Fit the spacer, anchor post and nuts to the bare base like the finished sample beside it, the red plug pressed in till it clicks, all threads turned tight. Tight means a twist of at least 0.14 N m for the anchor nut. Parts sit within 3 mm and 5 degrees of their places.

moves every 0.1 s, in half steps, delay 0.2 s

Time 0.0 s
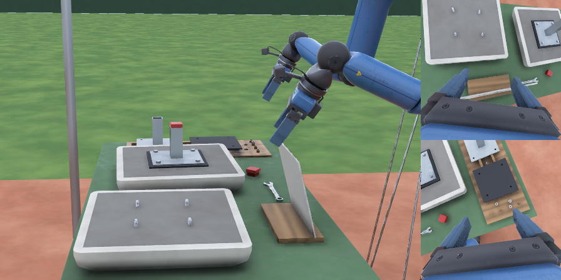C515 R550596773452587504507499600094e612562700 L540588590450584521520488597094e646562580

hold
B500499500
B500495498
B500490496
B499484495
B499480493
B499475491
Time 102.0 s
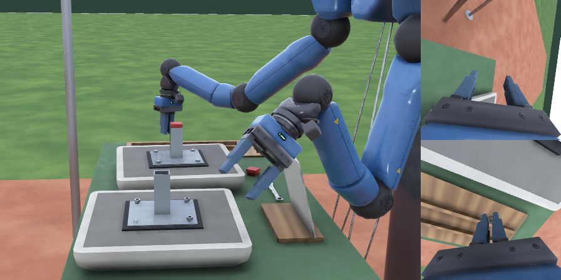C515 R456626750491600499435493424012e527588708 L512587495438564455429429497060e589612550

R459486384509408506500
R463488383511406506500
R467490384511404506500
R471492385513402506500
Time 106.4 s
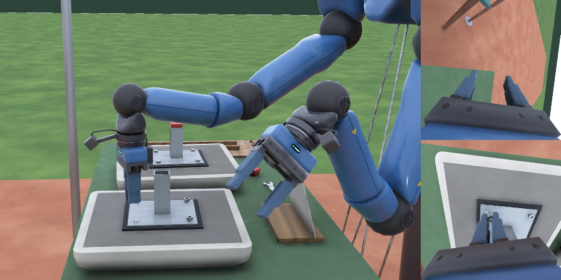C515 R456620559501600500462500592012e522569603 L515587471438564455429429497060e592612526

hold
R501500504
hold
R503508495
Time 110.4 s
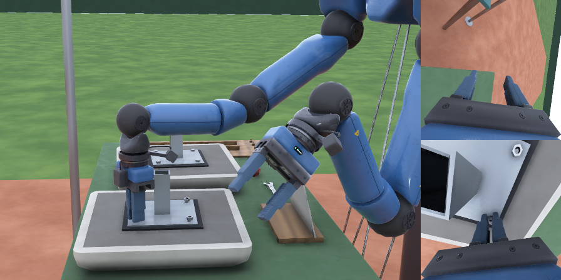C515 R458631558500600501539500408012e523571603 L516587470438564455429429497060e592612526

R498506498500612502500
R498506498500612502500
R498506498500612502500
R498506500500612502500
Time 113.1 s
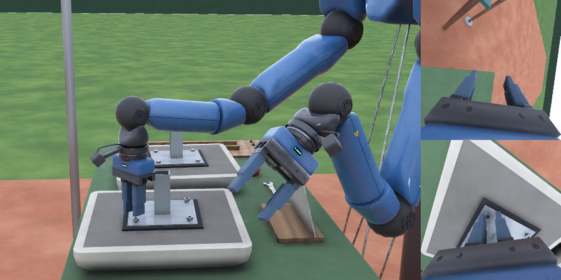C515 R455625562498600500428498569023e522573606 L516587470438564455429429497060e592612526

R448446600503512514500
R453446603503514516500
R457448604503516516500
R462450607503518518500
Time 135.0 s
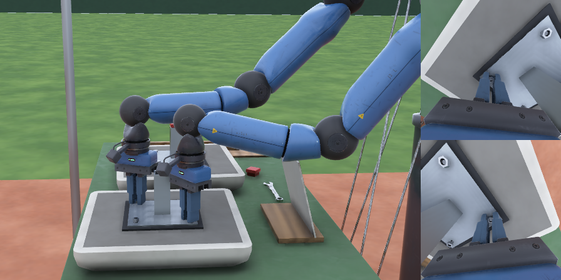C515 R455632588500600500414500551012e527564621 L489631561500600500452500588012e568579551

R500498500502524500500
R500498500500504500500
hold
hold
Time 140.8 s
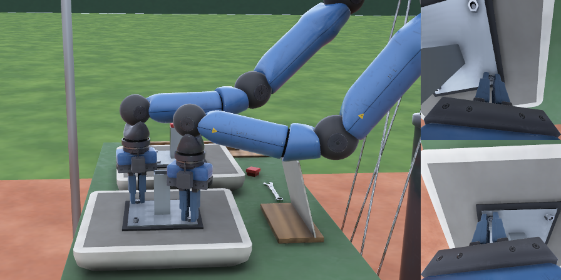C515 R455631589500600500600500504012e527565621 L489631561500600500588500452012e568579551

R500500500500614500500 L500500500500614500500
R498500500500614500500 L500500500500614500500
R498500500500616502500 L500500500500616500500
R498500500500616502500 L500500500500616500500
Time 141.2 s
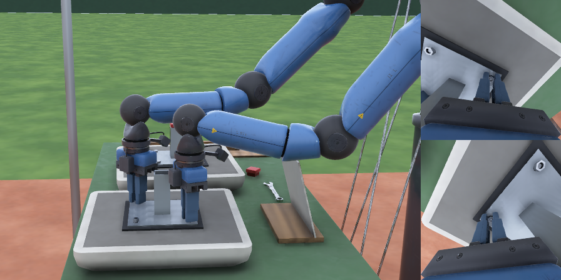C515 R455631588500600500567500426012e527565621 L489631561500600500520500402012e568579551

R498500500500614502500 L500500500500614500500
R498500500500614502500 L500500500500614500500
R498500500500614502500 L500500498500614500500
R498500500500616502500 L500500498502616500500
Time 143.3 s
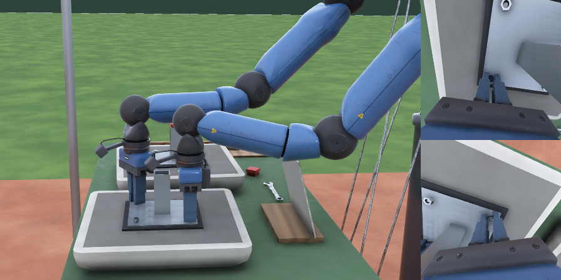C515 R455631588500600500441500581022e527565621 L489631561501600500491500600019e568579551

L500500500
R502498500500474500500 L500500500500474500500
R502498500500428500500 L500498500500426500500
R500500500500396500500 L500498500500396500500
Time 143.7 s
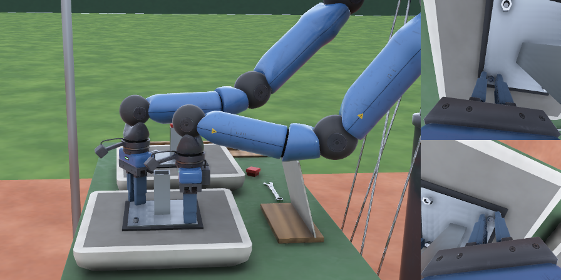C515 R455631589500600500435500576021e527565621 L489632561501600500483500599021e568579551

R500500500500386500500 L500498500500386500500
R500498500500386500500 L500500500498386500500
R500498500500386500500 L500500500498386500500
R500500500500384500500 L502500500500386500500
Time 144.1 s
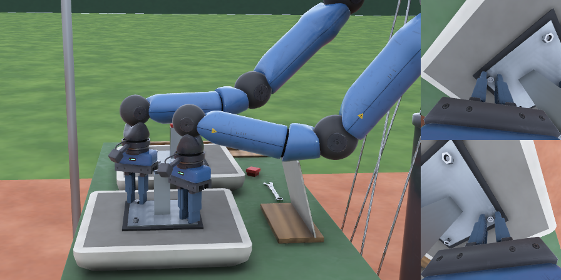C515 R455631588500600500400500504021e527565621 L489631561500600500416500554021e568579551

R500500500502384500500 L502498500500384500500
R502500500502386500500 L500498500500384500500
R502498500500386500500 L500498500500386500500
R500498500500386498500 L500500500500386500500
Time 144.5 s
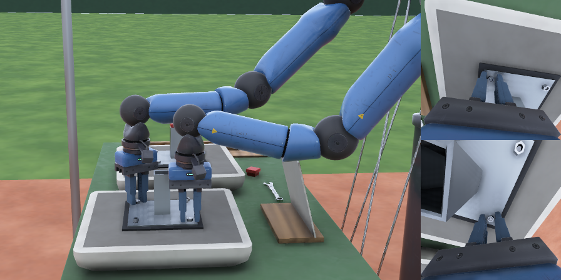C515 R455631588499600501433500426021e527565621 L489631561500600500404500471021e568579551

R500500500500386498500 L500500500500384500500
R500500500500384500500 L500500502500384500500
R500498500500384500500 L500498500500386500500
R500498500500386500500 L500498500500386500500
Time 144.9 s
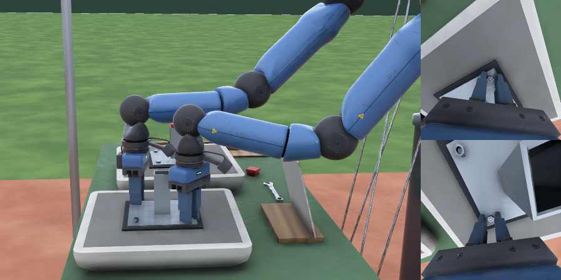C515 R455631588500600500514500401021e527565621 L489632561500600500461500408021e568579551

R500498500500386500500 L500498500500386500500
R502500500502384500500 L500500500500386500500
R502500500502386500500 L502500500500386500500
R500498500500386500500 L502498500500384500500
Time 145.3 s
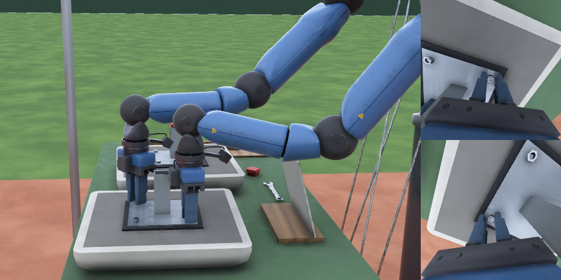C515 R455631588500600500585501447021e527565621 L489631561500600500545500411021e568579551

R500498500500386500500 L500498500500384500500
R500500502500386500500 L500500500500386500500
R500500502500384498500 L500500502500386500500
R500498500502384500500 L500500502500386500500
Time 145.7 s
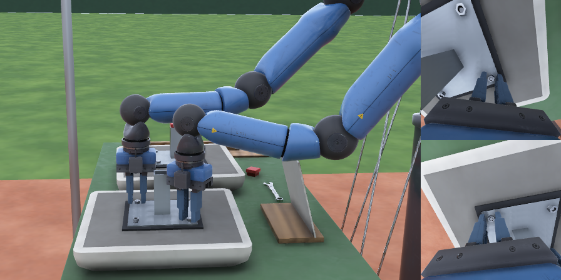C515 R455631588499600500595501530021e527565621 L489631561500600500597500478021e568579551

R500498500500386500500 L500498500500386500500
R502500500500412500500 L502498500500410500500
R500500500500458500500 L502498500500458500500
L500500500500490500500
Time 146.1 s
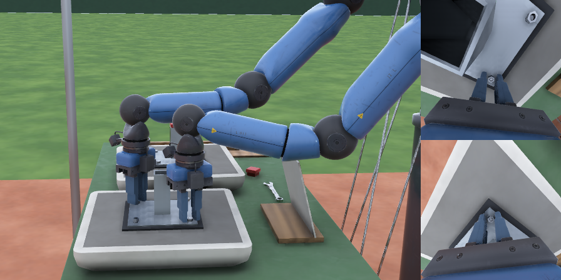C515 R455631589500600500545500589021e527565621 L489631561500600500584500554021e568579551

R500498500
hold
R502500500500500500479 L502500500500500500479
hold
hold
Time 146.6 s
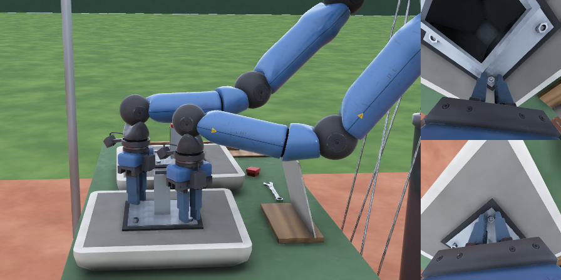C515 R455631588500600500540500591021e527565621 L489631561500600500581500558021e568579551

R500498500 L500498500
hold
hold
R500498500500526500500 L498498500500526500500
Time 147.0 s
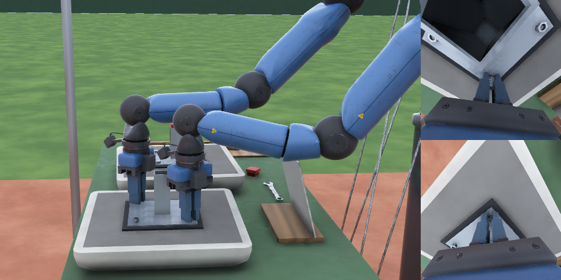C515 R455631588500600500540500591012e527565621 L489631561501600500581499558012e568579551

R500498500500572500500 L498498500500568502500
R500498500500602500500 L498498500500598502500
R500498500500610500500 L500498500500608500500
R500498500500614502500 L500498500500608500500
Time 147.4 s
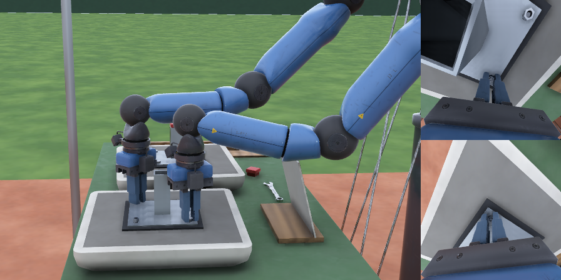C515 R455631588500600500577500564012e527565621 L489631561500600500598500518012e568579551

R500498500500614502500 L500498500500608500500
R500498500500612500500 L500498500500608500500
R500498500500612500500 L500498500500608500500
R500498500500614502500 L500498500500608500500
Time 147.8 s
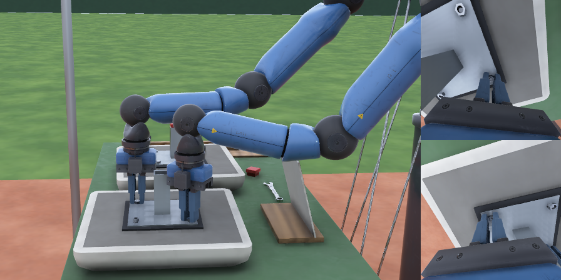C515 R455631588500600501599500484012e527565621 L489631561500600500580500440012e568579551

R500498500500614502500 L500498500502610500500
R500498500500614502500 L500498500502610500500
R500498500500614502500 L500498500500608500500
R500498500500612502500 L500498500500608502500
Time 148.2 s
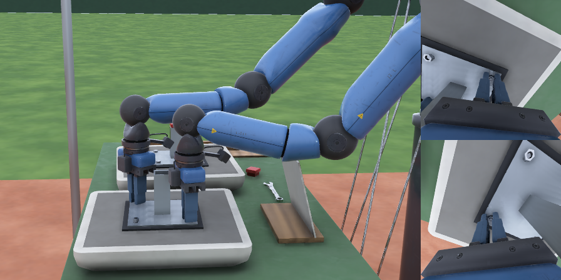C515 R455631588500600501551501414012e527565621 L489631561501600500509500400012e568579551

R498498500500612502500 L500500500500608502500
R498498500500614502500 L500500498500608500500
R498498500500614502500 L500500498500608500500
R498498500500598502500 L500500498500608500500
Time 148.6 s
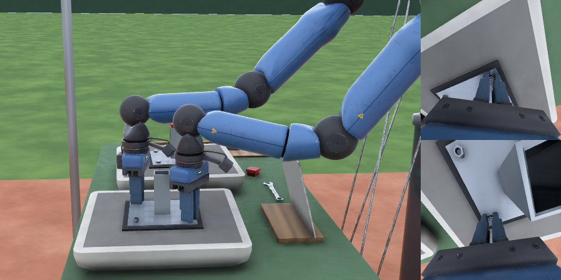C515 R455631588500600501469501405012e527564621 L489632561500600500433500425012e568579551

R500498500500574502500 L500500498500608500500
R500498500500554502500 L500500498500596500500
R500498500500540500500 L500500498500572500500
R500498500500528500500 L500498498500552502500
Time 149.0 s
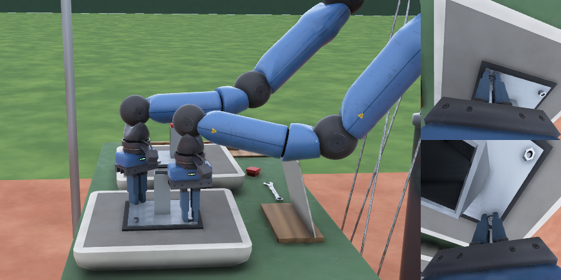C515 R455631588500600501421500438012e527564621 L489632561501600500400501494012e568579551

L500498498500540502500
L500498498500528500500
L500498498500514500500
hold
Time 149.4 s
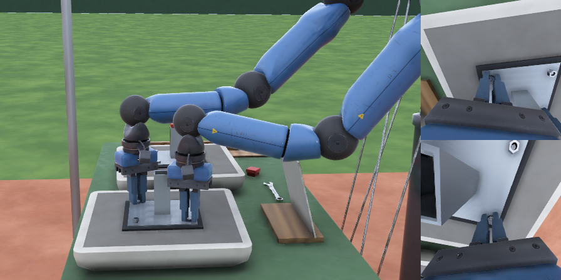C515 R455631588500600501415500448012e527564621 L489632561500600500403500524012e568579551

hold
R500498500500502500511 L500498498498502500511
hold
hold
hold
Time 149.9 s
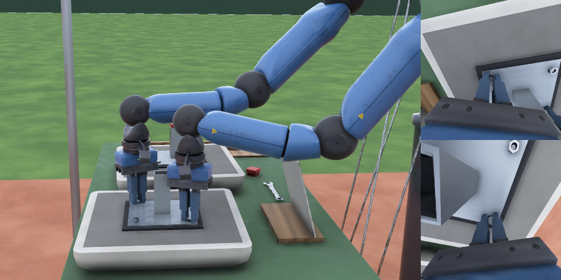C515 R455631588500600501415500448012e527564621 L489632561500600500403500526012e568579551

hold
hold
L500494502500498500500
R500500500 L500480502500496500500
L499464496500478500500
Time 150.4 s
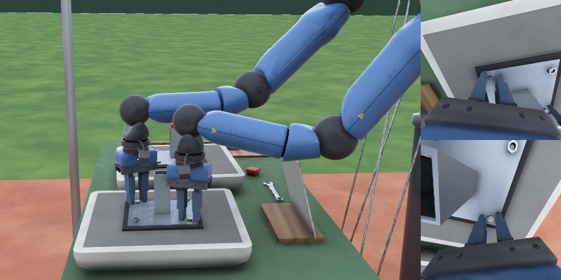C515 R455631588500600501414500449023e527564621 L489631560500600500403500526023e568579551

L498454488500450500500
L495454476500426500500
L493462465500410500500
L492474457500404500500
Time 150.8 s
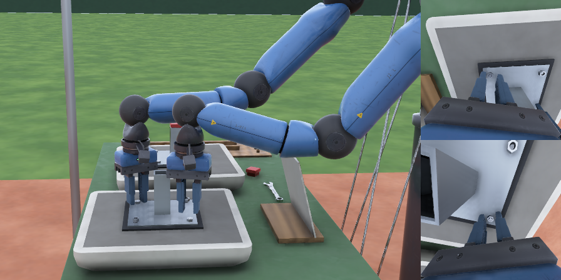C515 R455631588500600501414500449023e527564621 L488623559500600500400500500023e566578550

L489484455500404500500
R500490500500498500500 L489490455500404500500
R500472500500492500500 L492494459500404500500
R500454492500470500500 L492498461500404500500
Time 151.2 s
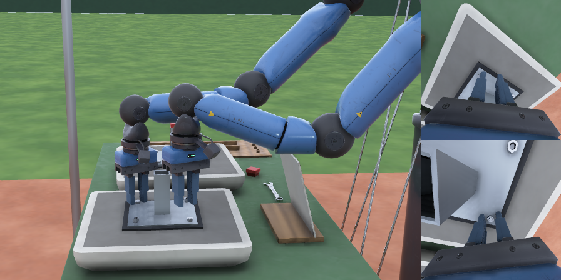C515 R455631588500600501414500449023e527564621 L486618550500600500425500434023e564576547

R498440478500438500500 L490500461500404500500
R497440466500416500500 L491500463500402500500
R498450458500408500500 L493500463500402500500
R499460453500406500500 L493502463500404500500
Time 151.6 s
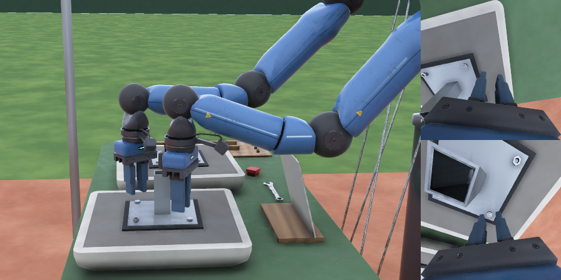C515 R454620585499600501436500423023e526562619 L484618541500600500489500401023e562575543

R503466453500406498500 L491502463500404500500
R508474456500406498500 L491502465500404500500
R510480455500404500500 L491502465500404500500
R514482457500404500500 L493502465500402500500
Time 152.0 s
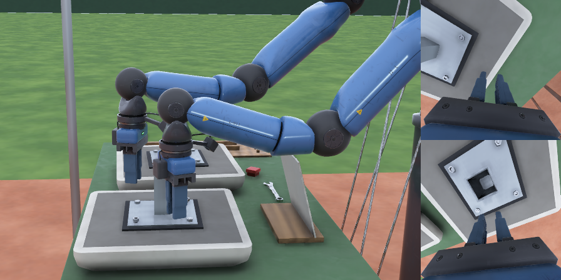C515 R454612575500600500502500400023e524557613 L482618533500600500559500419023e560573539

R517486460500406500500 L493502463500402500500
R521490461500406500500 L491502463500404500500
R525494462500404500500 L491502463498404500500
R530496466500404500500 L493504463498404500500
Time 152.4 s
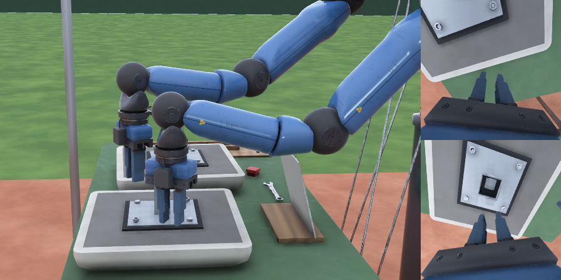C515 R457609566499600500568500426023e526555608 L480619525500600501598500480023e558571536

R533500469502406500500 L492502461500404500500
R535502471502404500500 L490502459500402500500
R538504474500404500500 L490502457500404500500
R539508478500406500500 L491502455500404500500
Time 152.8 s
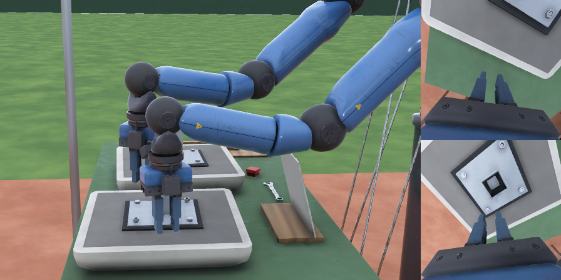C515 R464608558499600501600501490023e529556605 L478620516501600500586499551023e556568532

R541512480500406498500 L489502453498404500500
R543514481500404498500 L488498451498410500500
R546514483500404500500 L488498451500420500500
R548518485500406500500 L492498459500438500500
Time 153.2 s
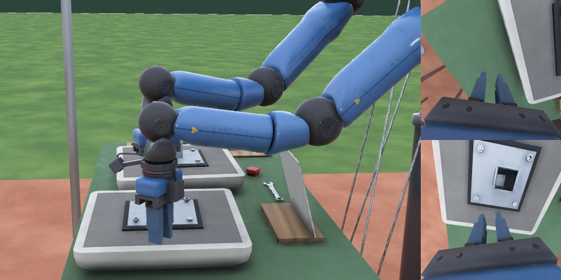C515 R473611553500600500581500559023e535562604 L476621506501600500530500595023e552563526

R549522482500406500500 L494496471498460500500
R547526481502412500500 L497496482498478500500
R545526481502422500500
R535524483500440498500
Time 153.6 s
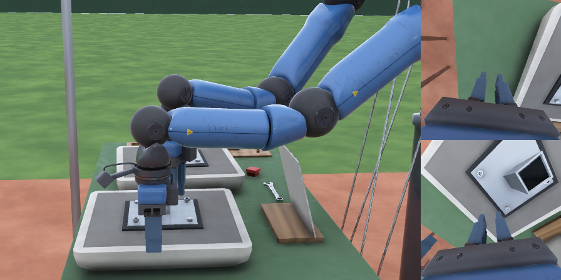C515 R483615549499600500522500598023e542567604 L474620497501600500489500599023e550558522

R524518485500462498500
R512510489500480500500
R505504495500492500500
hold
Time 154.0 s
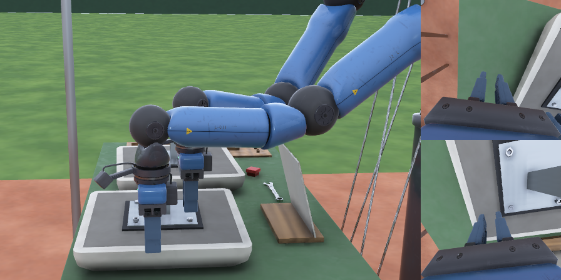C515 R490620546500600501483499599023e545569603 L474620497500600500488500599023e550558522

hold
hold
B498501491
B496501475
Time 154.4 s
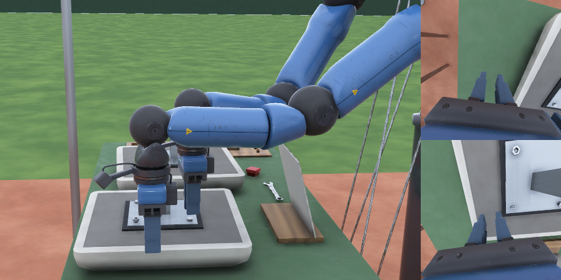C515 R490620545500600501481499598023e545569603 L474620497501600500488500599023e550558522

B493501458
B491501446
B489501438
B488501436
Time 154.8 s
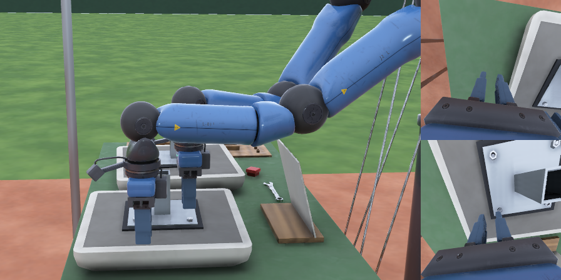C515 R487620561500600501493499600023e548569612 L466620515501600500499500600023e544558531

B489502439
B491502446
B493501457
B495500473
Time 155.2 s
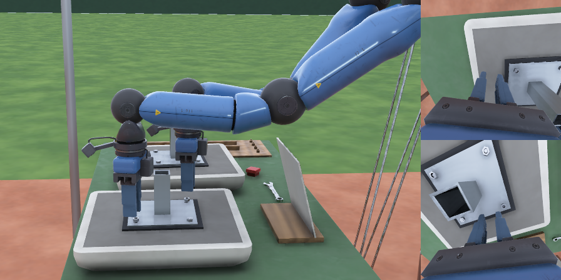C515 R487620588500600501511499599023e556569626 L457620547500600499518500598023e537558548

hold
hold
hold
hold
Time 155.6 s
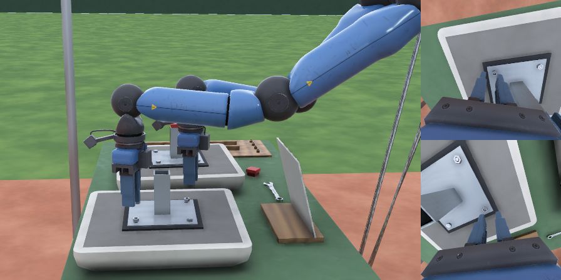C515 R488620595500600501516499599023e559569630 L456620555500600499523500597023e535558553

hold
hold
R502500502 L502500502
R502510500 L500510502
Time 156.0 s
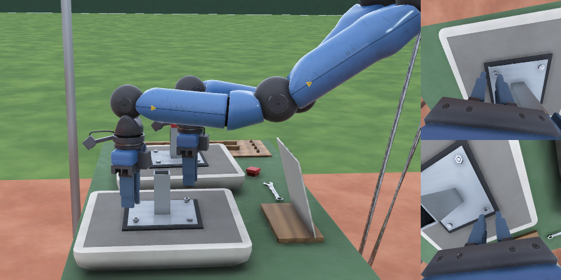C515 R488620594500600501516499599023e559569629 L456620555500600500523500597023e535558552

R502520500 L500520502
R502522500498498500500 L500522500
R500518502 L500518500
R500510502 L500508502500500502500
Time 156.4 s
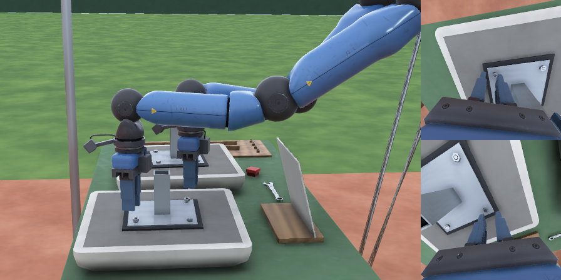C515 R488623594500600500515500599023e559569630 L456624555501600500523500597023e535558553

hold
hold
hold
R494504489 L507508507500498500500
